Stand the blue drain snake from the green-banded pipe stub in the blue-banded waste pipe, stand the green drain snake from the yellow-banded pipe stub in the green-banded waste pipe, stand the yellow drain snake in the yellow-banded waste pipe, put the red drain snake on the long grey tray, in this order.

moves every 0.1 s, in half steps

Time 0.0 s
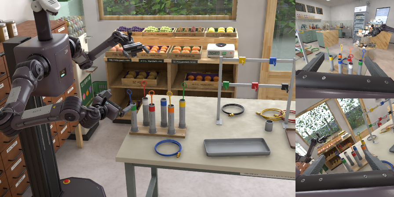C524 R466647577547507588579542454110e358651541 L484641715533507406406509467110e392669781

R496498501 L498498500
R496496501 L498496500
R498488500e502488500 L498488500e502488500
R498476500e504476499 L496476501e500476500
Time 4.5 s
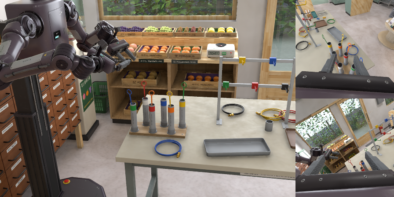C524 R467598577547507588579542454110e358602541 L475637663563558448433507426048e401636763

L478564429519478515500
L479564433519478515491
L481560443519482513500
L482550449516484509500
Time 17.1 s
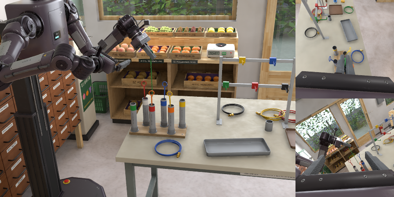C524 R466598577547506588579542455110e358602541 L502627646559576475461500408002e420639702

L395514496e443530513
L405512496500498500500e454524513
L418510496e464516513
L440508497500500502500e476510511
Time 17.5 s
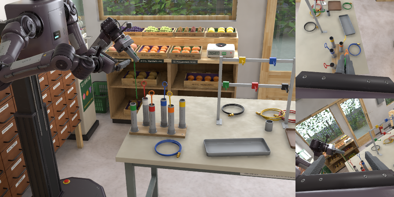C524 R466598577547507588579542455110e358602541 L483628645560576476462500407002e409645705

L461506499
L480504500
hold
hold
hold
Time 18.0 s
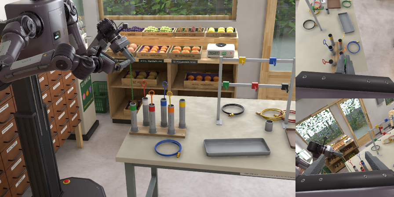C524 R467598577547507588579542454110e358602541 L480629644559577476462500408002e407646706

L496500503
hold
L497500505
hold
hold
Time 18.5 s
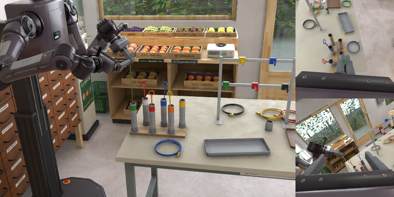C524 R466598577547507588579542454110e358602541 L480629645559577476462500408002e406646707

L498500502
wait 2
L499518504
L498538502
L498552502
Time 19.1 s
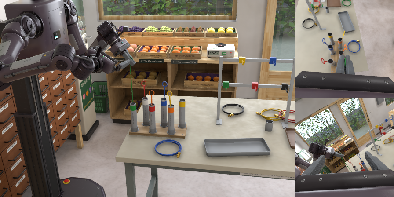C524 R466598577547506588579542454110e358602541 L480634644560577476462500407002e407646711

L496560501502500500500
L495574497504500497500
L495586493506502497500
L495592495506502499500
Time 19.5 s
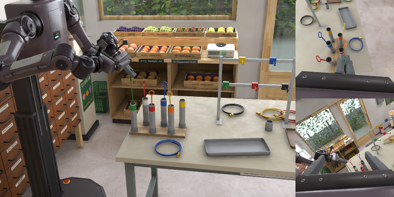C524 R466598577547507588579542454110e358602541 L479650643561576478462504408002e417643729

L495590495506500499500
L495580497506500499500
L495566497504500499500
L495546497502500500500
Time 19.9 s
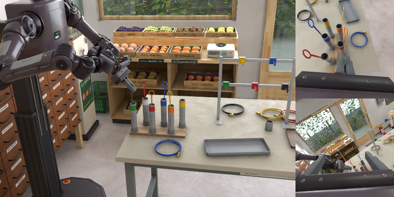C524 R467598577547507588579542454110e358602541 L479669642562576482462509408002e431632739

L498530500502500498529
L496516503
L496504503500502500500
hold
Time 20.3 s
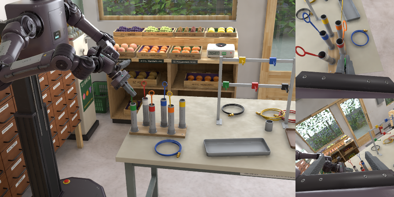C524 R466598577547507588579542454110e358602541 L479673642563576482462510408002e435629740

hold
hold
hold
hold
hold
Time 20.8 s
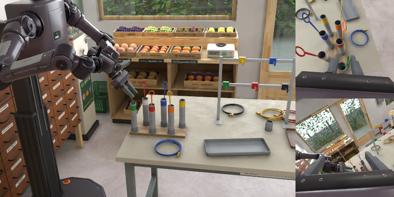C524 R466598577547507588579542454110e358602541 L478673642562576482462510408031e435629739

hold
hold
L500498502
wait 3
L498474500
